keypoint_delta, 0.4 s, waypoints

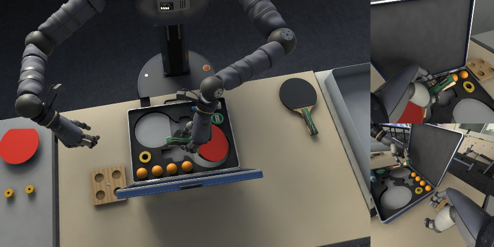R -347 985 378, 34 90 26, 61 0 -80, 35, tips 15 22 124, 24 71 125, 6 72 125, -10 41 66, -22 39 60. L -22 1000 350, -48 87 -5, -18 -4 98, 23, tips 16 -25 124, 23 -64 126, 6 -63 125, -10 -43 56, -22 -41 51. Base. Camera 1138, -2 92 39, 100 2 0

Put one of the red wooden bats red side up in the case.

R500500500497499504503499497t500500500i500500500m500500500r500500500l501500499 L439546500582531480577524509t503468488i497519493m499513494r500500500l501501501 B500500500
